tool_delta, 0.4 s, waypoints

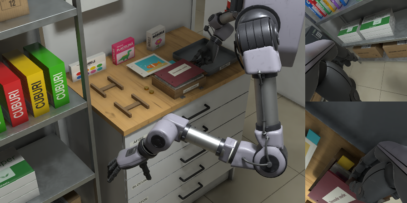R 198 1160 1915, -77 9 -63, 4 99 10, 0, tips 15 44 121, 21 56 124, 5 55 123, -12 42 57, -27 39 52. L -74 1060 1041, 0 100 0, 98 0 -19, 96, tips 15 12 123, 26 -105 124, 5 -106 125, -16 -106 122, -40 -102 103. Base. Camera 1239, 0 59 81, 100 0 0

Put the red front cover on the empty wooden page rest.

R500489500508500500500t507537474i498477489m500480488r500501499l500501498 L500500500
